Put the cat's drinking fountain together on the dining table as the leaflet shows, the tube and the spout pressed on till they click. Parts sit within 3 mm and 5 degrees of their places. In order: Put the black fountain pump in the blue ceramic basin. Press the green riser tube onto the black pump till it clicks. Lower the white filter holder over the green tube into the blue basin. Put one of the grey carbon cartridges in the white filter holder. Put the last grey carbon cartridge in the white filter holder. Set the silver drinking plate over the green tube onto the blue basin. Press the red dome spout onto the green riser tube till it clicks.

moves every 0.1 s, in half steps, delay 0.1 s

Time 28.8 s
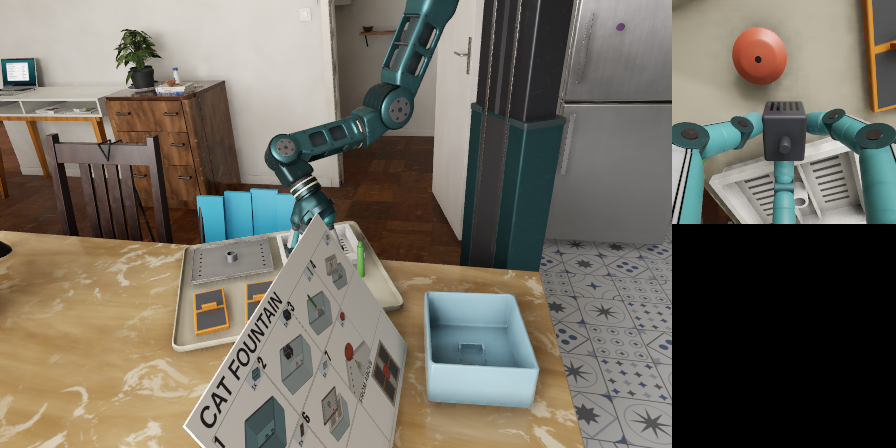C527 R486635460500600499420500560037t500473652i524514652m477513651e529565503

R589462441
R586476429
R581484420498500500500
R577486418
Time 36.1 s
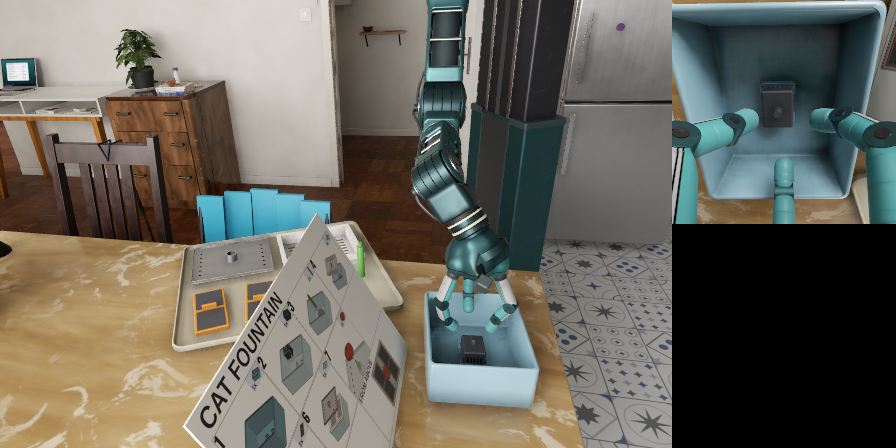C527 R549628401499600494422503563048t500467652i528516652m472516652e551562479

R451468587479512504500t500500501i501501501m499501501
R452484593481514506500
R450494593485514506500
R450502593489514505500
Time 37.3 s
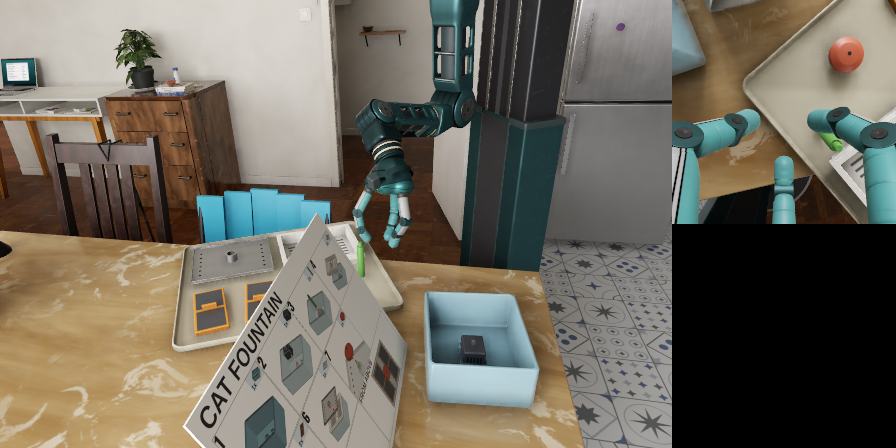C527 R518620457483595475445512583047t500468653i528516653m473516653e569573527

R470500557504510502500
R483502532504506502500
R493500511502504502500
R498500502
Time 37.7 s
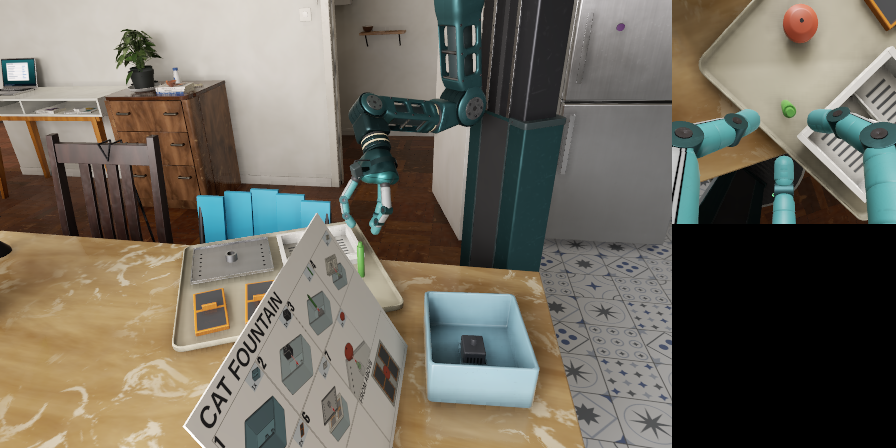C527 R512620470480595478451510587047t500468653i528516653m473516653e574572527

hold
Rt500502500i498499500m502499500
R496506498507500495500t500505500i495497500m505497500
R491512493513500487500t500505500
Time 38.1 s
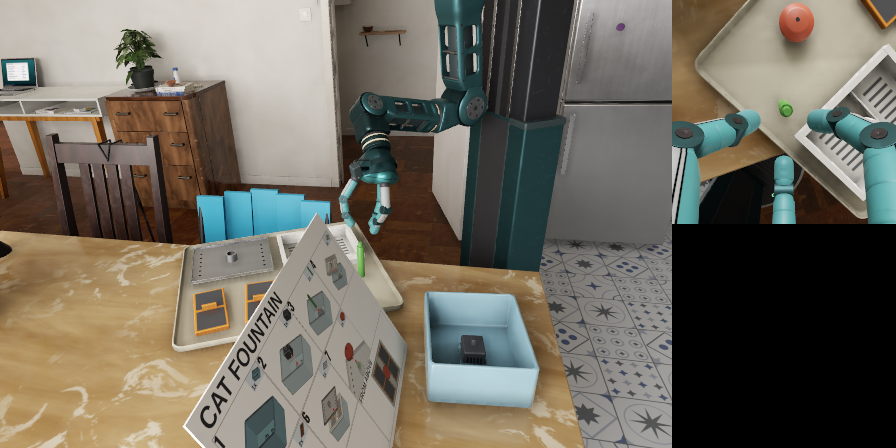C527 R512620470479595479452509587046t500469653i527516653m473516653e574572527

R485516488518500482500t500505500i495497500m505497500
R483520486520500480500t500502499i498499499m502499499
R483528486522500478500t500511496i486492494m514492494
R487538489520500480500t500501500i498499500m501499500
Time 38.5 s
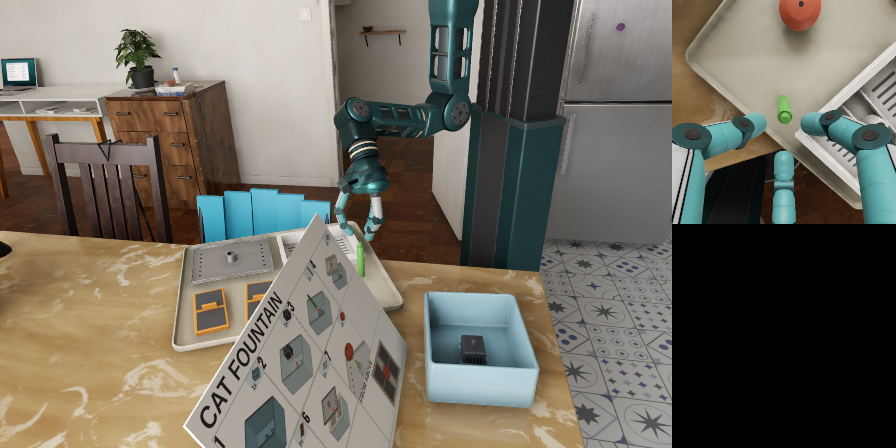C527 R509624468492599492453503588034t500474652i522512652m478512652e564574522

R493548493513498487500t500510496i487493494m513493494
R496554500t500496502i505503503m495503503
R500548500500500498500t500498501
R502536500t500495503
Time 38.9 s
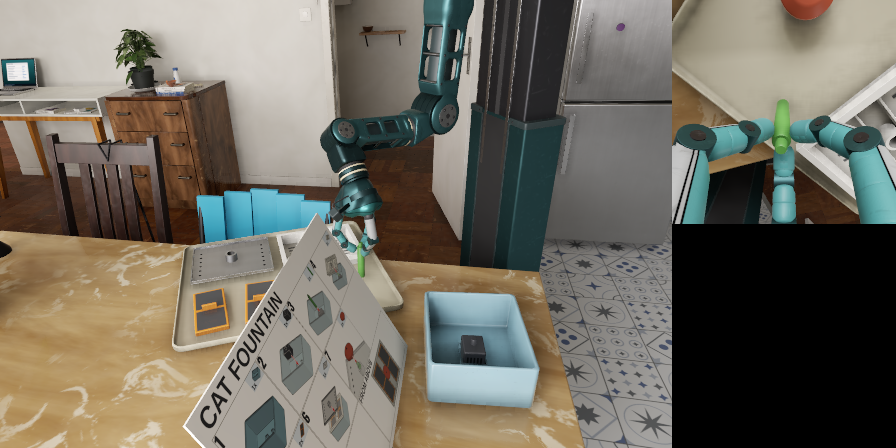C527 R508634467500600501452500588019t500480650i515508650m485508650e556573517

R500520500
hold
hold
R500500500t500502500i498499500m501499500
Rt500505500i495497500m504497500
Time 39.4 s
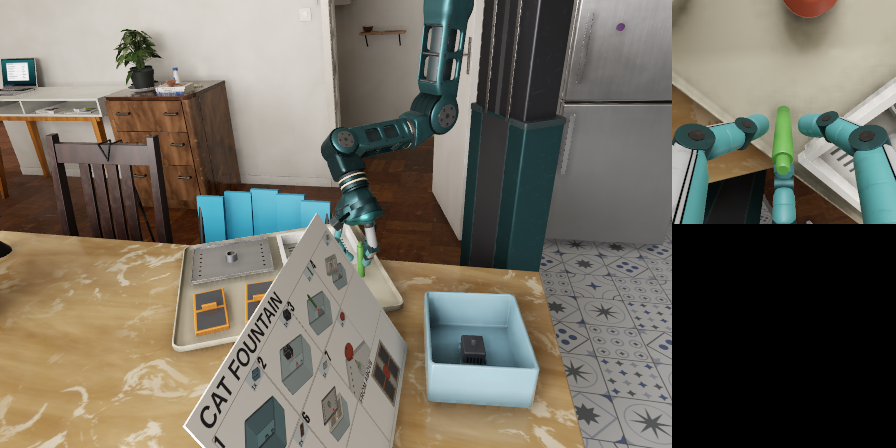C527 R508638467500600500453500588030t500476653i520512653m480512652e555573517

Rt500505500
Rt500505500i495497500m504497500
Rt500505500i495497500m505497500
Rt500505500i495497500
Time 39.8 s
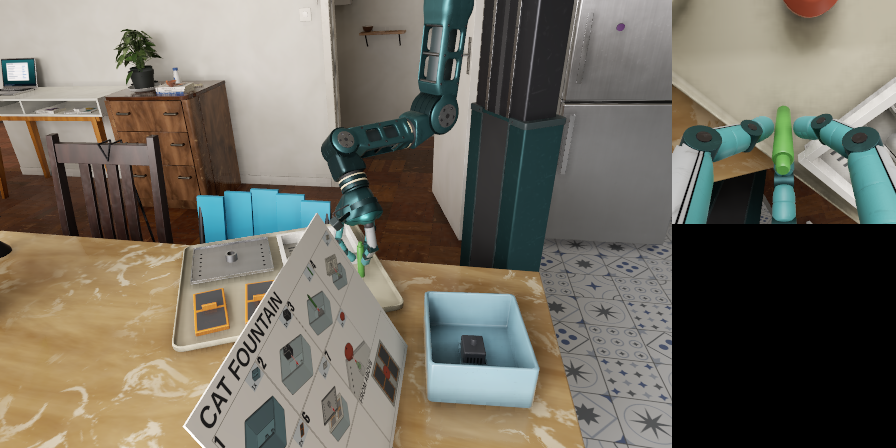C527 R508638467500600500453500588020t500482653i515509653m484509653e555573517

Rt500505500i495497500m505497500
Rt500501500i499499500m503499500
Rt500510495i487492492m513492492
Rt500522487i473484479m527485480
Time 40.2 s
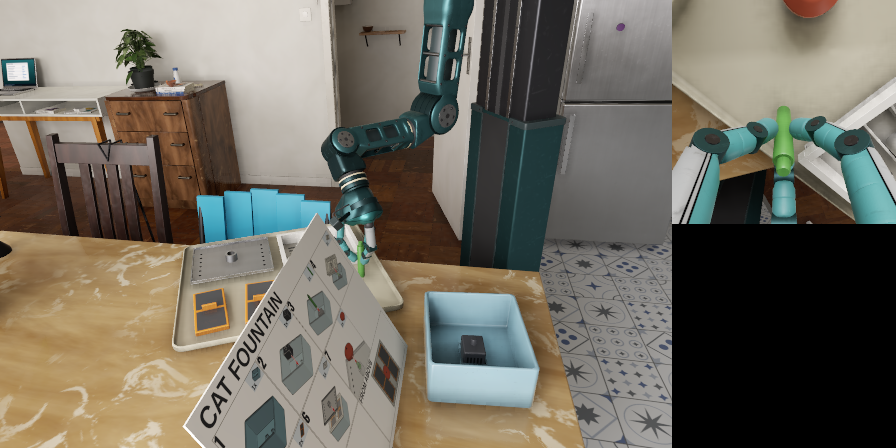C527 R508638467500600500453500588013t500485653i512507654m487508653e555573517

Rt500531478i463479465m537479466
hold
Ri465480467
Ri465480468
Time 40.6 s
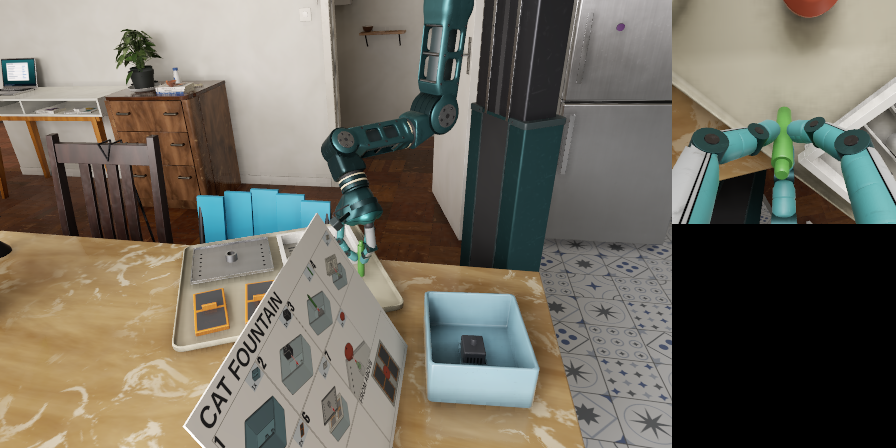C527 R508638467500600500453500588009t500487652i510506651m489507652e555573517

Rt500529480
R500498500
R500480498
R503456494
R517448470
R535454439502502500500
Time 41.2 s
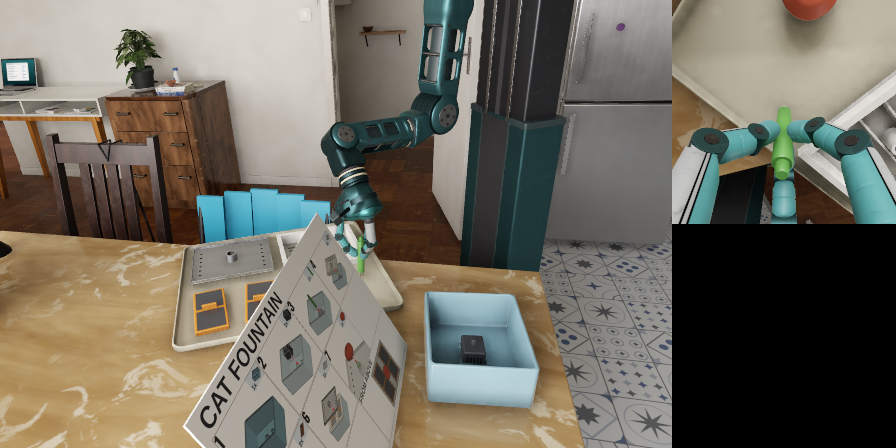C527 R508633467500600500453500588009t500487652i510506651m489507652e555573517

R547460416
R552466409500504498500
R552466409
R550462411498504498500
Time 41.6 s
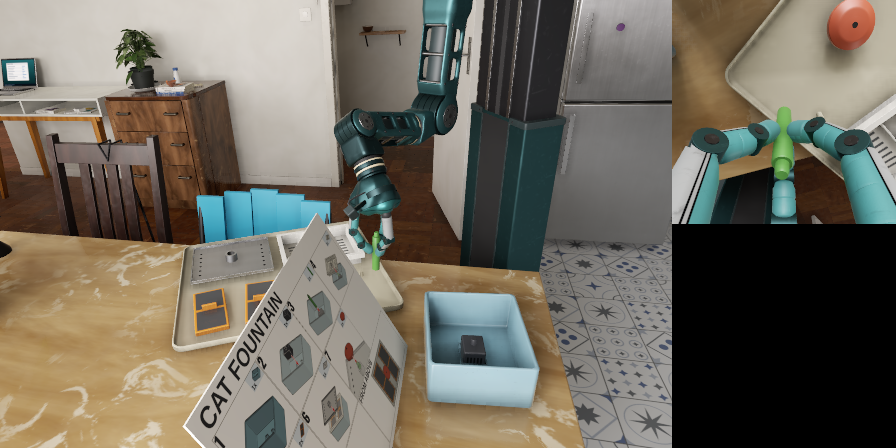C527 R517625451500600501454499589009t500487652i510506651m489507652e554573514

R550458411498504498500
R550460411498504498500
R552466411500504498500
R556476409
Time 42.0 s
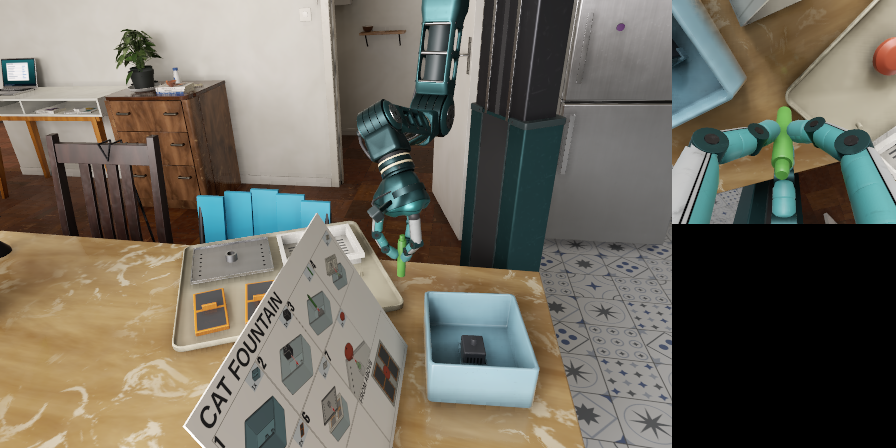C527 R528616432501600501457500590009t500487652i510506651m489507652e551571504

R560494412498504498500
R561510414498504498500
R561524416498504498500
R559532420498504498500
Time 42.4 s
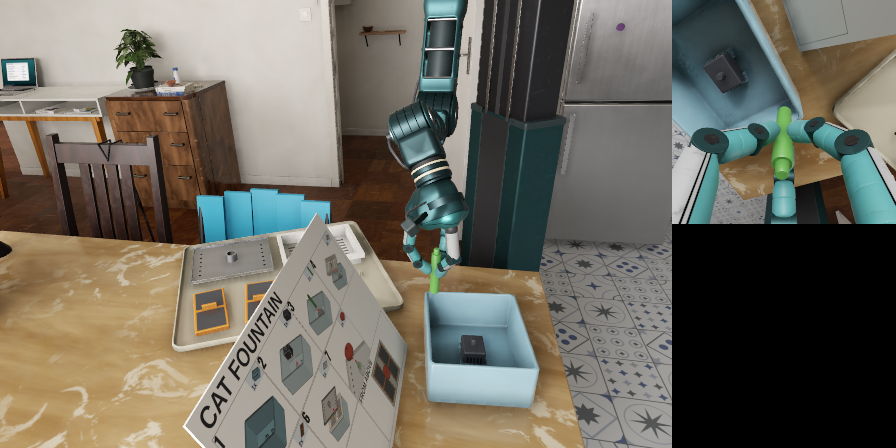C527 R540615413502600502459499591009t500487652i510506651m489507652e551568491

R551530433
R539520450498502500500
R521512472
R507504491
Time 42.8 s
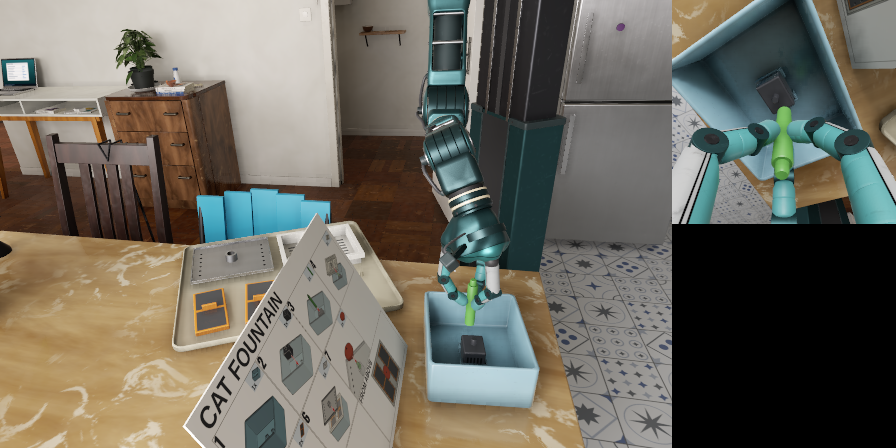C527 R551620399503600502461500592009t500487652i510506651m489507652e554563479

R500500500
hold
hold
hold
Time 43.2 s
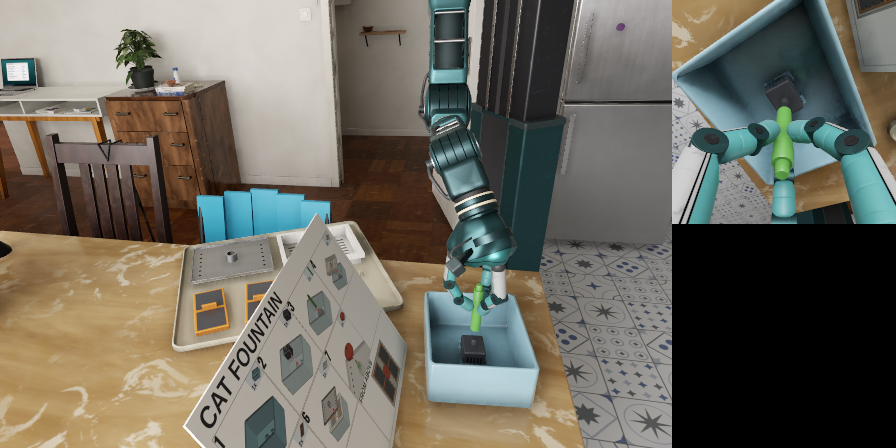C527 R552621398503600501461500592009t500487652i510506651m489507652e554562478

R500514498
R500526498
R500524500i466480469
R498516500
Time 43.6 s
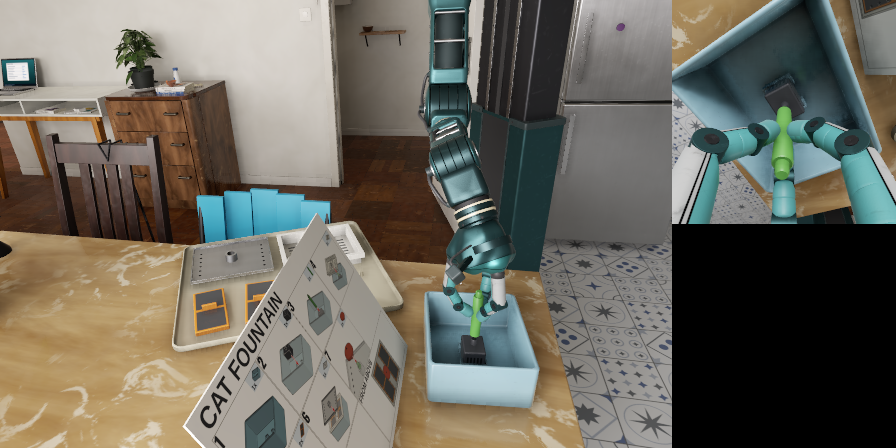C527 R552624397503600501461500592009t500487652i510506651m489507652e554562478

R500512500
R500510500
R500510500
R500510500
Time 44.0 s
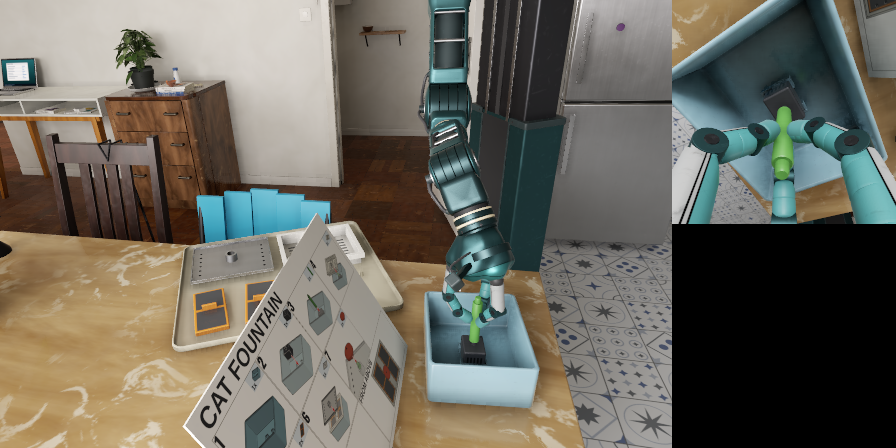C527 R552627397503600501461500592009t500487652i510506651m489507652e554562478

R500510500
R500512500
R500512500
R500514502
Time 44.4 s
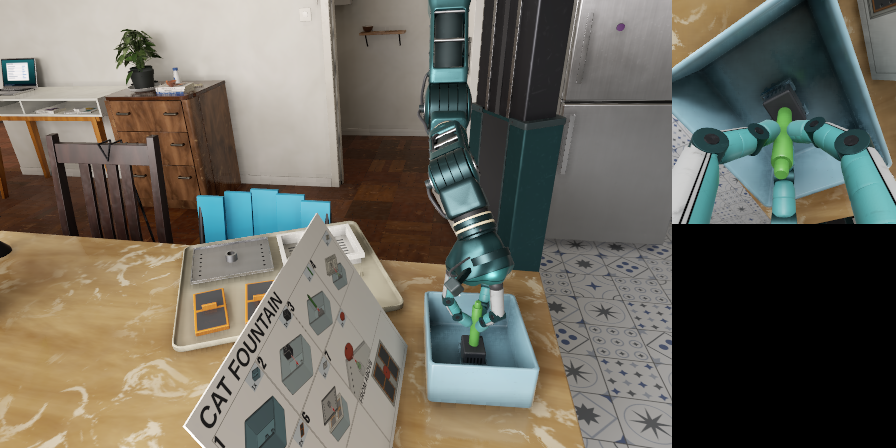C527 R552629397503600501461501592009t500487652i510506651m489507652e554562477

R500520502
R500524502
hold
Ri465480468
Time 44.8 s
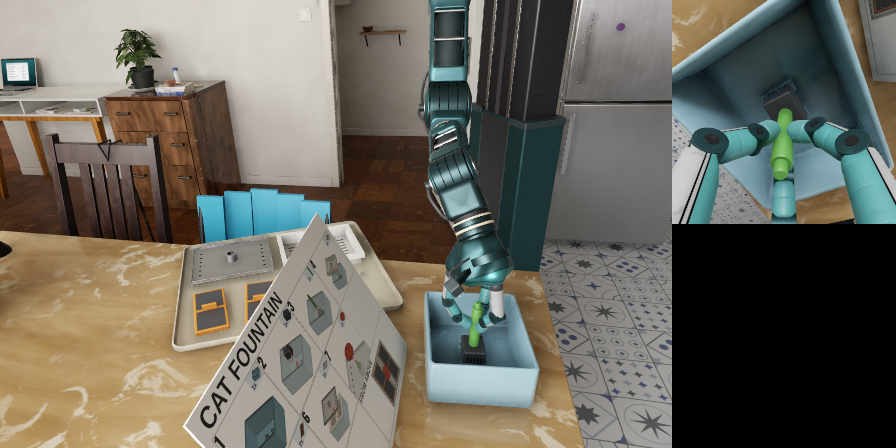C527 R552629397503600500461501592008t500487651i510506651m489507651e554561477

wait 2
R500510502
R500502500t500523486i472484478m528484478
R500500498502502500500t500508496i489494494m511494494
Rt500499500i500500501m500500501
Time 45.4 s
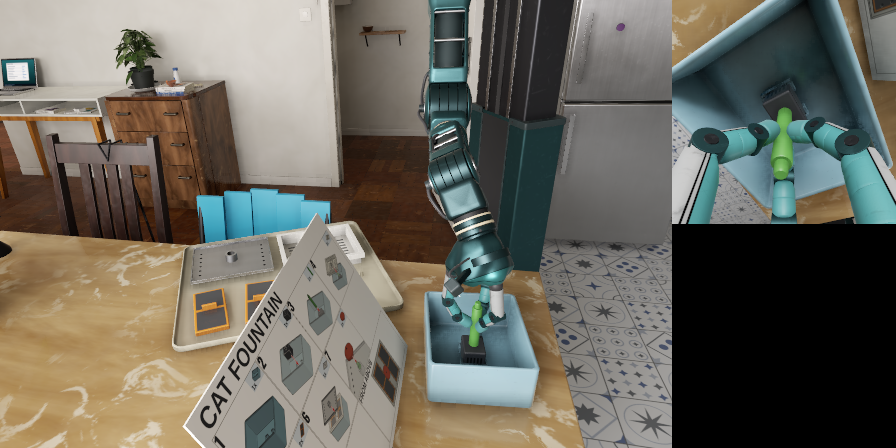C527 R552629397503600501462500592009t500487652i510506651m488507651e554561477

Rt500499500i501500500m499500500
Rt500499500i501501500m499501500
Rt500499499i501501499m499501499
Rt500495499i505503499m496502499
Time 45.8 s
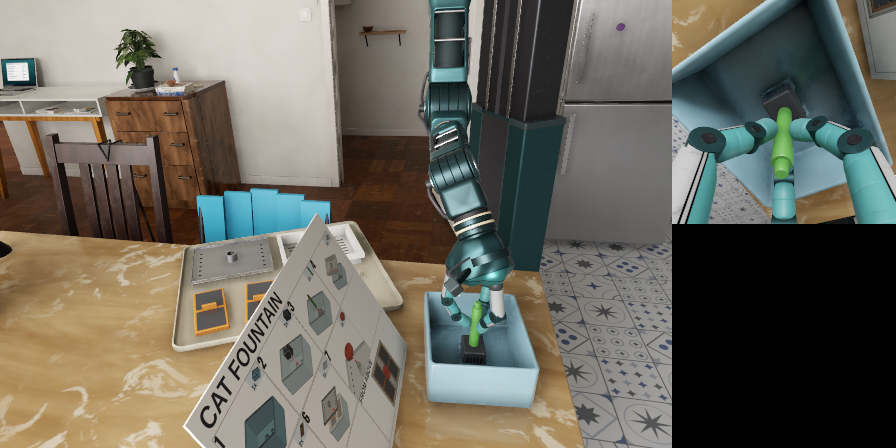C527 R552629397503600501462500593014t500485652i512507652m486508652e554561477

Rt500492500i508505500m493504500
hold
Ri504503501m496502501
Rt500499501
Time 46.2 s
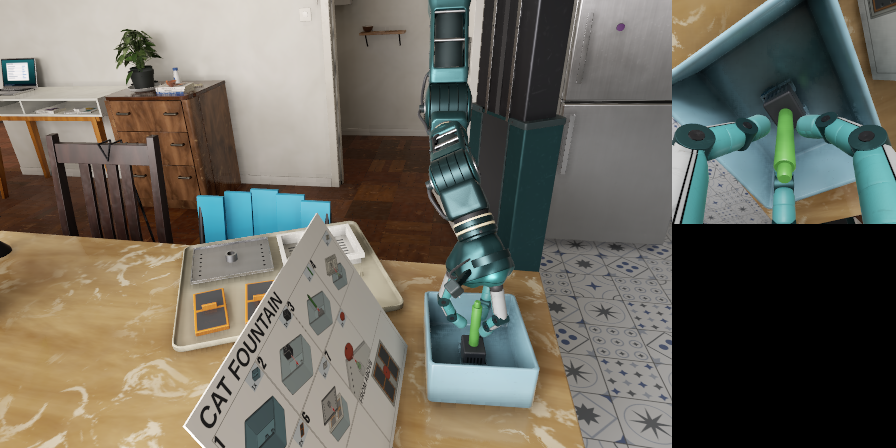C527 R552629397503600501462500593029t500477652i520511652m480511652e554561477

hold
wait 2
R500476500
R498450502
R494436503498502500500
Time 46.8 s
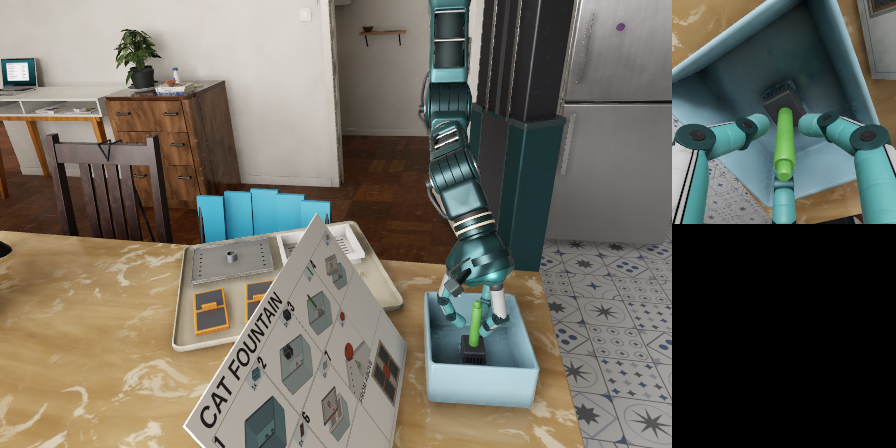C527 R552627397503600501462500593030t500477653i520512652m479512652e554562477

R485440508496504502500t500497500i502501500m498501500
R463458522490514503500t500492500i507504500m493504500
R439478542481524504500t500486500i512507500m488507500
R429492559477528504500t500483500i515509500m485509500
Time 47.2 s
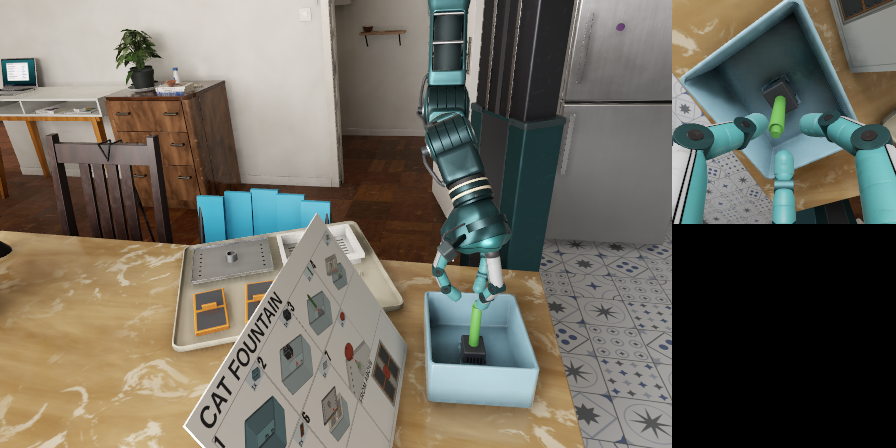C527 R548615399502600497466504594035t500474653i522513652m478513652e553564482

R431498567477530504500t500486500i513507500m488507500
R434504577479530506500
R439510586481530506500
R444516591485530505500
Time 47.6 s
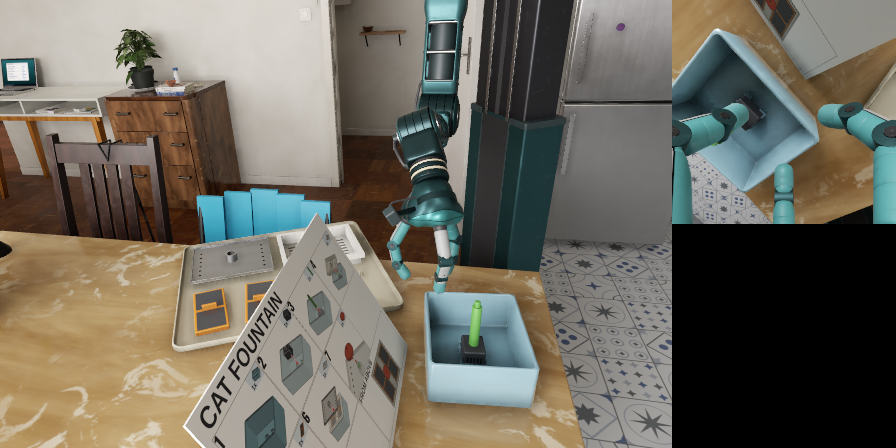C527 R533614412497598480487519597069t500456653i537521652m463521653e554571502

R448522593489530505500
R450526593494530503500
R450526593498530502500
R446524593500530502500
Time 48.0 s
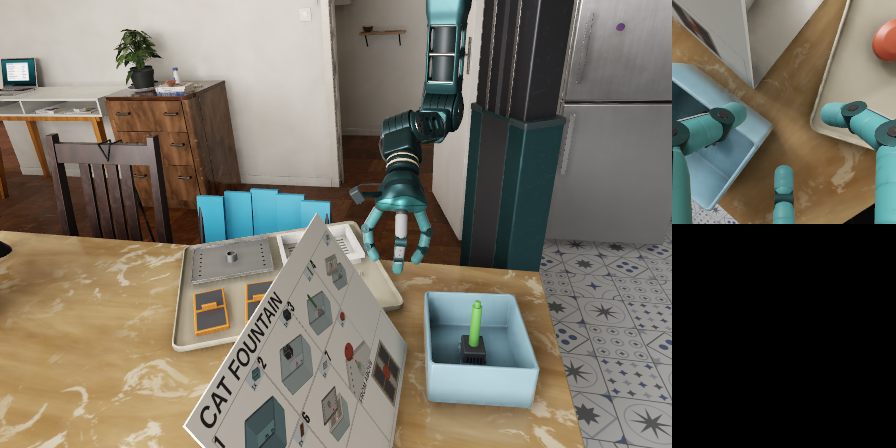C527 R522618432489596473508528596072t500455653i538522652m462522653e561574521

R444522591502532500500
R442520590504532498500
R440516588506532499500
R440516590506532497500
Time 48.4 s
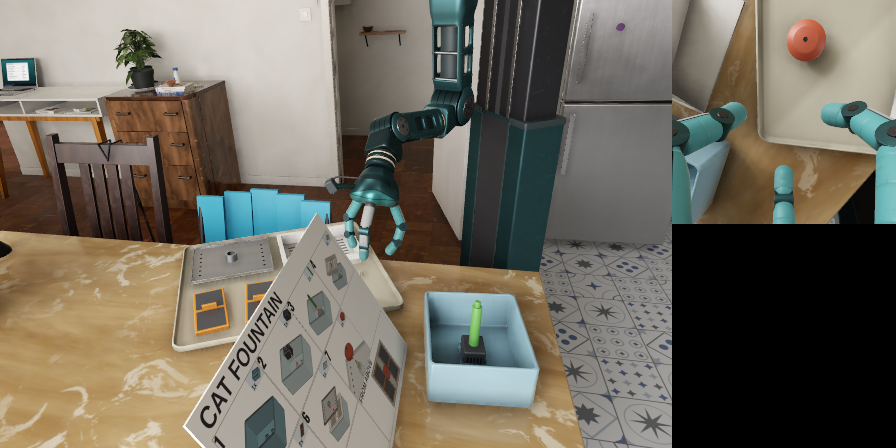C527 R510623451484596476529527592072t500455653i538522652m462522653e569573530

R440518590509534495500
R442518590509534495500
R444520591509532493500
R444520591509530493500
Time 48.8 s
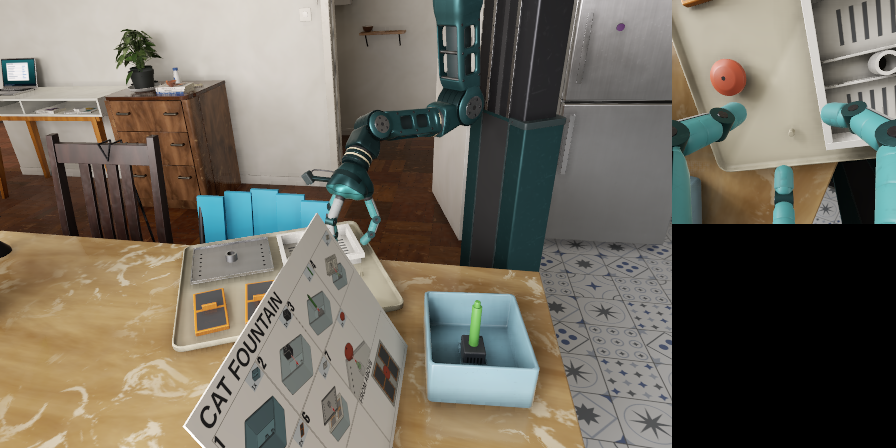C527 R498626471483597484552522583072t500455653i538522652m462522653e573572528

R445518587511530493500
R454516574509526493500
R468512555507518495500
R483506530504510498500
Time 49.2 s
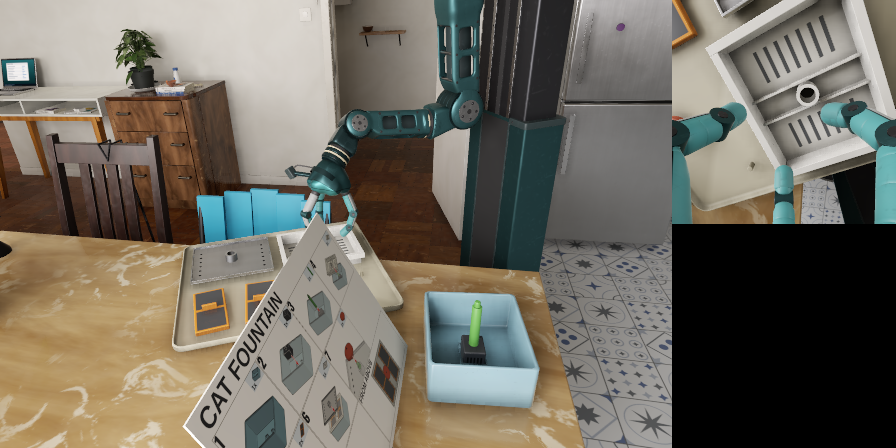C527 R487630489486599493569515571072t500455653i538522652m462522653e571573523

hold
hold
hold
hold
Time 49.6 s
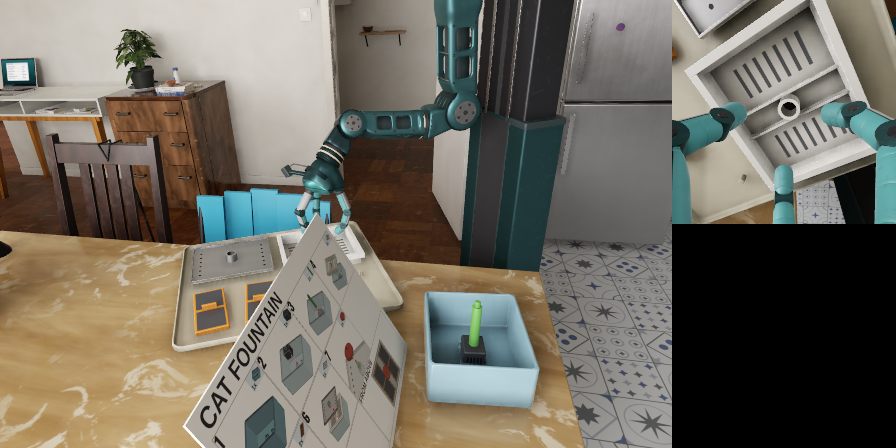C527 R485631493487599495572513568072t500455653i538522652m462522653e570573523

R492522497505500490500t500503500i498499500m503499500
R488544495508500483500t500506500i496498500m504497500
R486558495508500481500
R492560497506500485500t500506500i496498500m505497500
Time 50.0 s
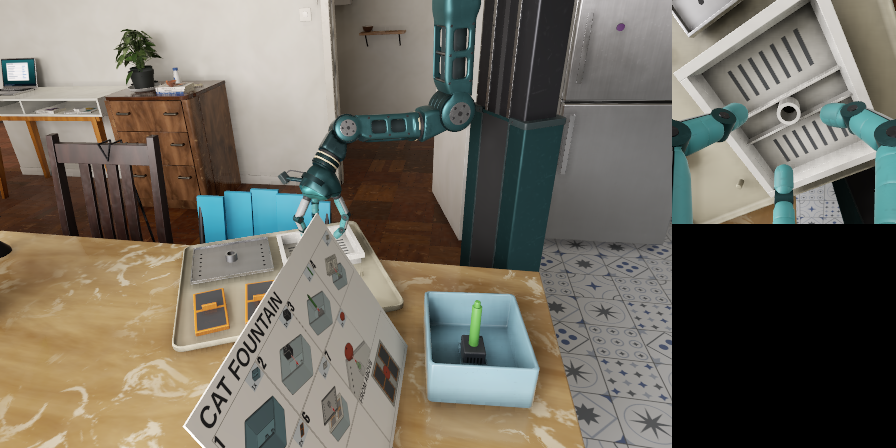C527 R484635492493600498573507568068t500458653i537521652m464521653e565574522

R496548500t500505500i496498500m504498500
R500534500i496498500
R500518500t500505499i495497499m506497499
Rt500500499i498499500m501499500
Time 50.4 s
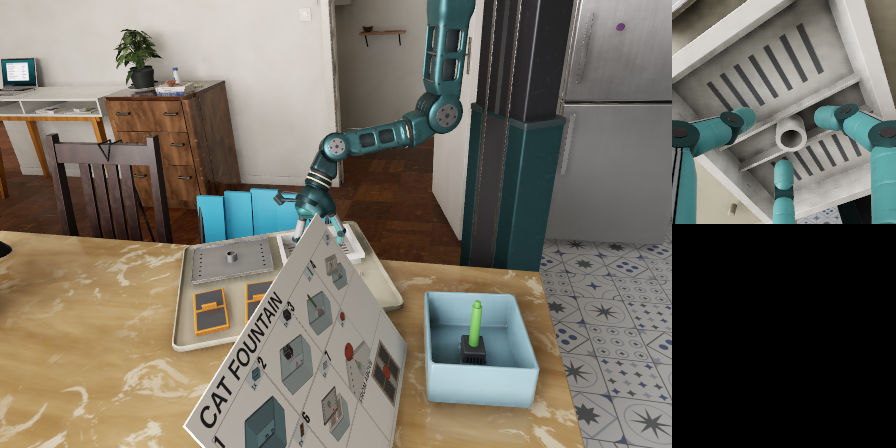C527 R483646492500600500573500568056t500464653i532519652m468518653e558574520

Rt500499500
Rt500502500i499499500m502499500
Rt500504500i496498500m504498500
Rt500505500
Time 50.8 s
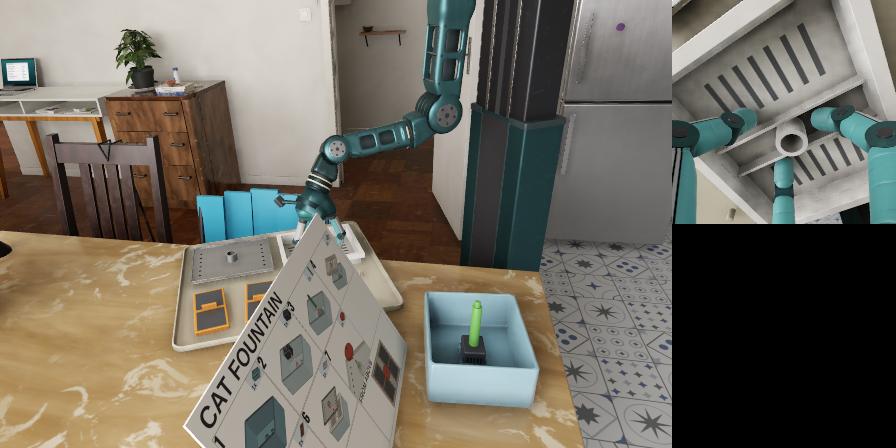C527 R483647492500600500573500568053t500465652i530518652m471517652e558574520

Rt500505500i496498500m504498500
Rt500504500i497498500m504498500
Rt500505500i497498500m504498500
R500500500t500499500i497498500m500500499
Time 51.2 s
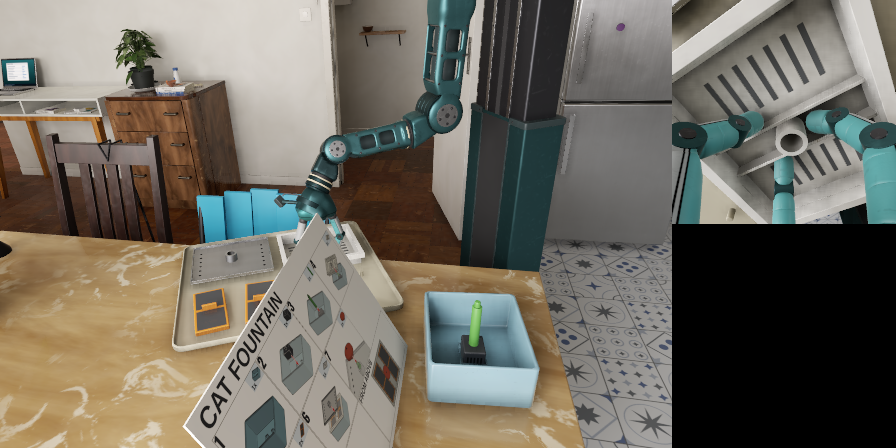C527 R483647492500600500573500568042t500472652i526515652m475515653e558574520

Rt500499500i497498501m499500500
Ri497498501
Ri496498500
Rt500504499i496497498m505497498
Rt500509497i490494495m511494496
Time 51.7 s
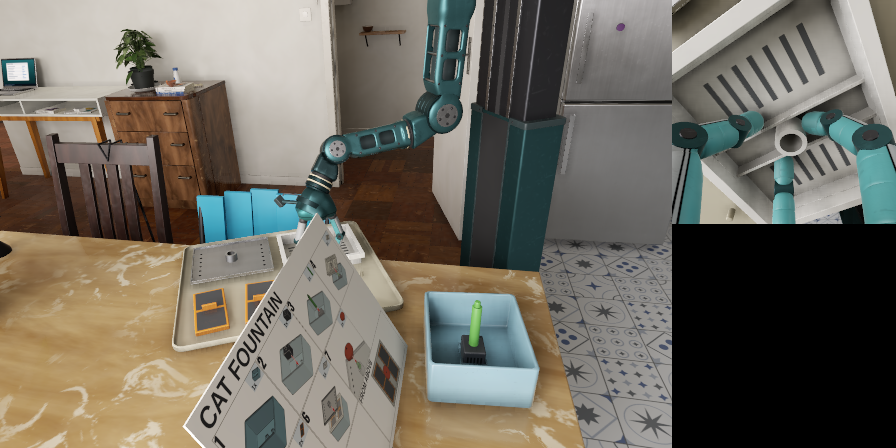C527 R483647492500600500573500568040t500471653i523513653m474515653e558574520

Rt500507497i493496496m509495496
Rt500508497i492495496m510494496
Rt500509497i490494495m512493495
Ri489494495
hold
R500494500t500510497m513493495
R500474500
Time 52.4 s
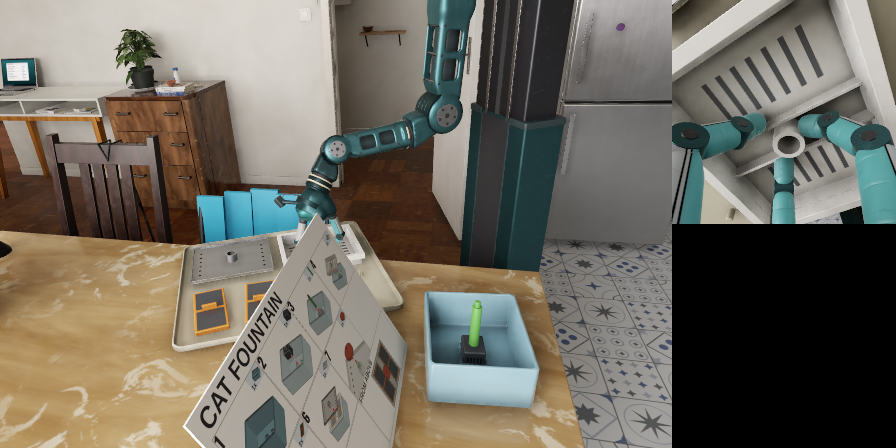C527 R483647492500600500573500568035t500474652i520511651m476514652e558574520

R502450496
R516440480500492500500t500510496i489493495m514492494
R535442457500484500500t500512495i487492494m516491493
R555454435500476498500t500514494i485491492m518490492
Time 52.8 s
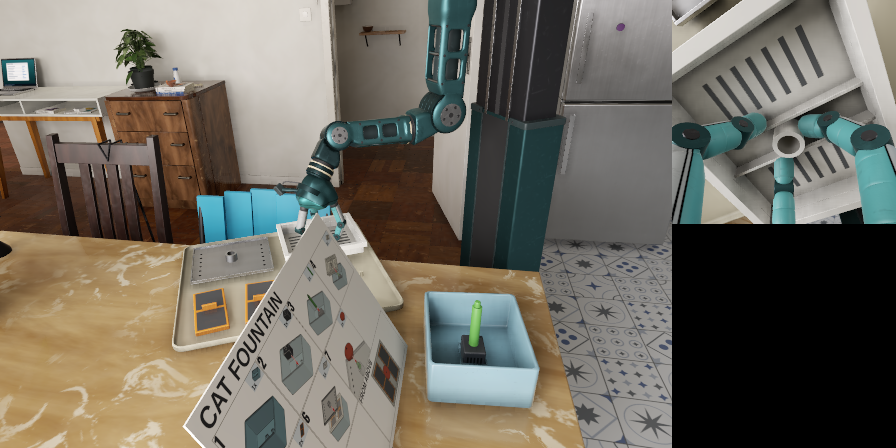C527 R486637489499600500570500571034t500474652i520511651m476514652e561574521

R566464423500470498500
R575472419500468498500
R577472420500466500500
R575470417498466500500
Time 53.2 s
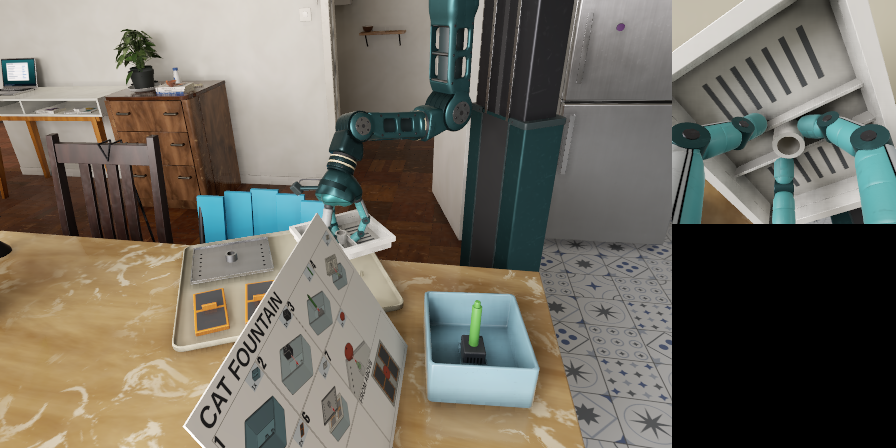C527 R500629473500600501554499584034t500474652i519511651m476514652e565574523

R573468415498466498500
R569468415498468498500
R568466413498468498500
R567462413498468498500
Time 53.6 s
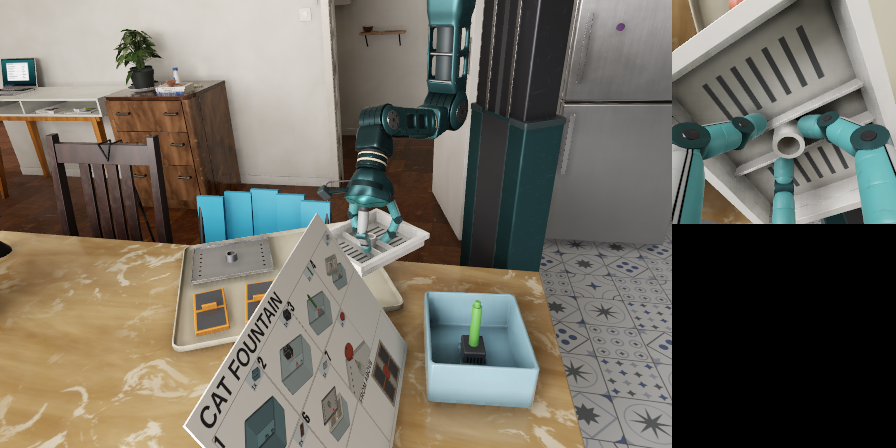C527 R515623455499600501532500595034t500474652i519511651m476514652e563574523

R569460417498468498500
R573462417498468500500
R573464417498468500500
R571466415498466498500
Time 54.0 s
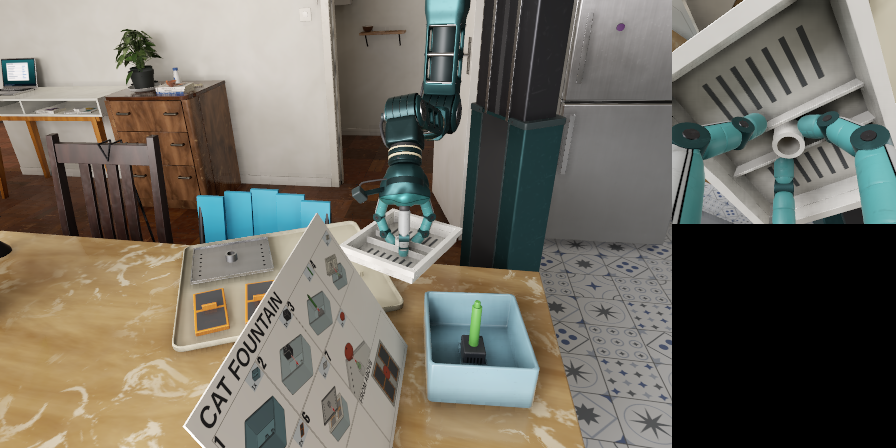C527 R530615438499600500509500600034t500474652i519511651m476514652e558573515

R566472410498466498500
R560480404498468498500
R553490401498468500500i486492493m519490491
R547500398500468500500
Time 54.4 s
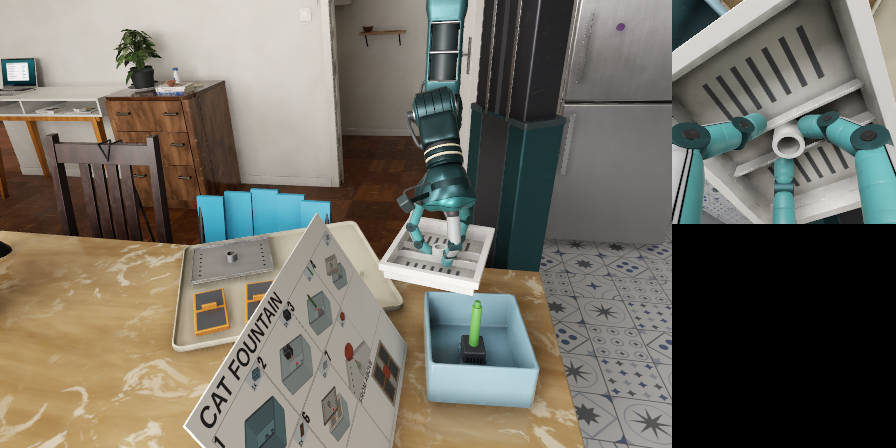C527 R544610418500600499484500599034t500474652i519511651m476514652e556571500

R542508402500468498500
R537512417498474498500
R526514442498482500500
R513510471498490500500
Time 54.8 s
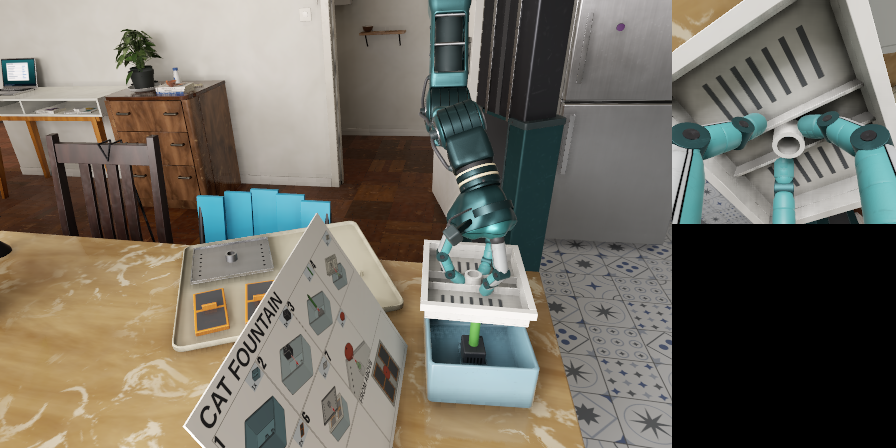C527 R552612399500600500464500593034t500474652i519511651m476514652e555564482

R503502490498496500500
hold
hold
R500500502
